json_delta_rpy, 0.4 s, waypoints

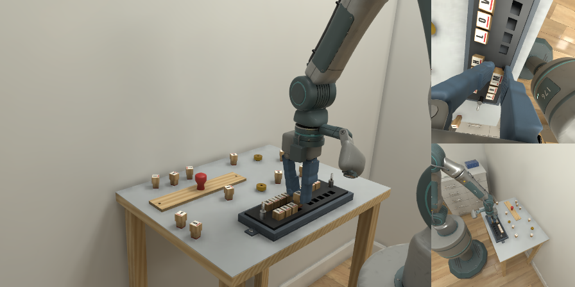R 381 -140 58, -3 1 -100, -99 12 3, 19. Camera -35 643 494, 63 -70 -34, -74 -67 2

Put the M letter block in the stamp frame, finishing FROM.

{"arm": {"position": {"x": 0.6, "y": 0.8, "z": -8.3}, "grip": 0.00}}
